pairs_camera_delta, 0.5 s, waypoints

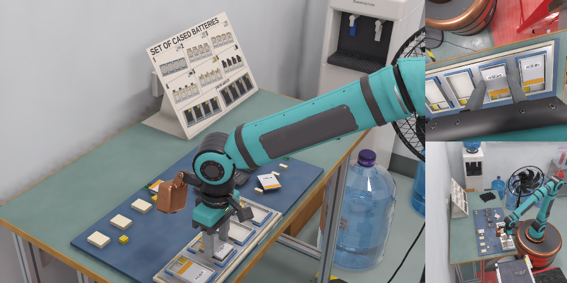R 8 223 1170, 0 85 53, -57 43 -70, 45. Camera 863, 0 -85 -53

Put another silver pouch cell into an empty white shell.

position x=+0 y=+6 z=+4 grip=-4
